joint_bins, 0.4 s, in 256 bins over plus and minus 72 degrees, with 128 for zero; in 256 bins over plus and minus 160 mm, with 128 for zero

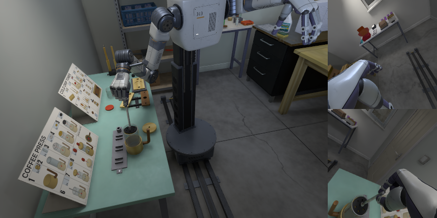R joints -16 12 63 135 38 -80 -8, 309 -545 275, 28 -16 -95, 82 -48 32, 0, tips 15 37 124, 17 56 125, 7 45 63, -10 43 56, -22 42 51. L joints 105 12 -74 80 66 -97 63, 610 -13 544, 0 0 -100, -100 0 0, 96, tips 15 12 123, 21 -106 124, 4 -106 125, -13 -107 122, -28 -104 102. Torso joints 778. Base. Camera 1015 -647 776, -72 29 -63, 43 90 -8

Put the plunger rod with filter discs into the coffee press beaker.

134 143 116 115 121 112 137 0 128 128 128 128 128 128 128 128 128 128 128 128 128 128 128 128 128 128 128 128 128 128 255 128 128 128 128 128 128 128 128 128 128 128 128 128 128 128 128 128 128 128
